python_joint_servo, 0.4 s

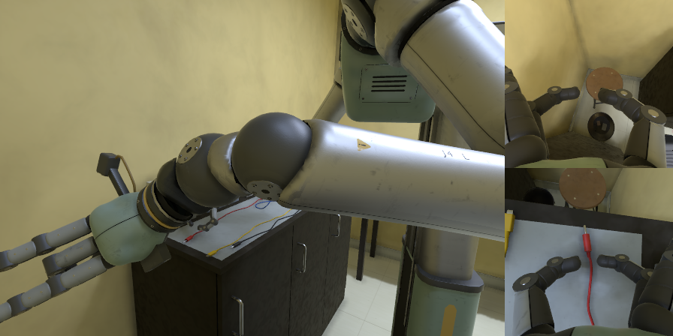R joints 27 21 -37 76 -56 -28 99, 564 -27 893, 23 55 -80, 97 -17 17, 19, tips 0 -19 129, 23 103 129, 0 18 131, -23 103 129. L joints -37 27 41 127 -44 -29 129, 433 478 1072, 80 6 -59, -7 -98 -21, 22, tips 0 21 129, 23 -100 132, 0 -19 131, -23 -100 132. Torso joints 925. Base. Camera 122 715 1270, 30 -93 -20, -95 -31 1
right.servo_j([0.463, 0.361, -0.649, 1.326, -0.972, -0.483, 1.729])
right.gripper.move(0.019)
right.move_thumb(0.000, -0.019, 0.129)
right.move_index(0.023, 0.103, 0.129)
right.move_middle(0.000, 0.018, 0.131)
right.move_ring(-0.023, 0.103, 0.129)
left.servo_j([-0.651, 0.466, 0.712, 2.214, -0.765, -0.513, 2.254])
left.gripper.move(0.022)
left.move_thumb(0.000, 0.021, 0.129)
left.move_index(0.023, -0.100, 0.132)
left.move_middle(0.000, -0.019, 0.131)
left.move_ring(-0.023, -0.100, 0.132)
torso.move(0.925)
base.move(0.000, 0.000, 0.000)

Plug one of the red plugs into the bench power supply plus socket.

right.servo_j([0.576, 0.322, -0.694, 1.171, -1.095, -0.388, 1.613])
right.gripper.move(0.020)
right.move_index(0.023, 0.102, 0.130)
right.move_ring(-0.023, 0.102, 0.130)
left.servo_j([-0.653, 0.465, 0.714, 2.216, -0.766, -0.512, 2.254])
left.move_index(0.023, -0.103, 0.128)
left.move_ring(-0.023, -0.103, 0.128)
